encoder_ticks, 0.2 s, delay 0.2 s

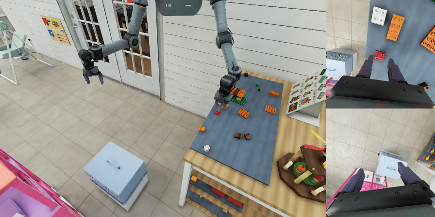R joints 16 15 41 74 2 -96 -45, 415 -602 1007, 0 0 -100, 0 100 0, 94. L joints 33 11 -5 44 -44 -73 13, 568 293 924, -1 0 -100, 46 89 0, 43. Torso joints 671. Base. Camera 1385 -21 1698, -71 -6 -70, -6 100 -2
2231,2216,2513,2891,2073,958,1534,94,2420,2177,1996,2552,1550,1221,2192,43,671,0,0,2048

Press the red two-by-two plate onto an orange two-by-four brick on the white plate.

2231,2216,2513,2891,2073,958,1534,94,2424,2179,1980,2539,1552,1241,2169,43,671,0,0,2048
